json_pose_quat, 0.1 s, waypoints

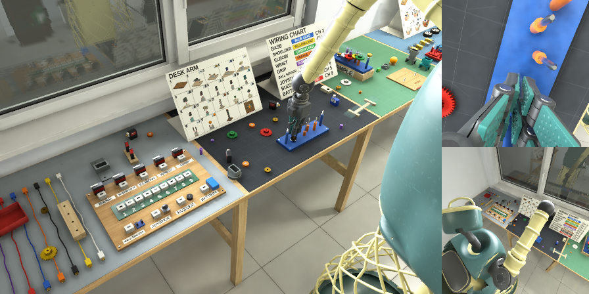R 657 29 58, 0 0 -100, -98 -19 0, 5. Base. Camera -286 824 1017, 68 -32 -66, -43 -90 0
{"arm": {"position": [0.657, 0.029, 0.058], "rotation": [0.002, 0.772, -0.635, 0.000], "gripper": 0.005}, "base": [0.000, 0.000, 0.000]}

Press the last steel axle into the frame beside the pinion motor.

{"arm": {"gripper": 0.000}}
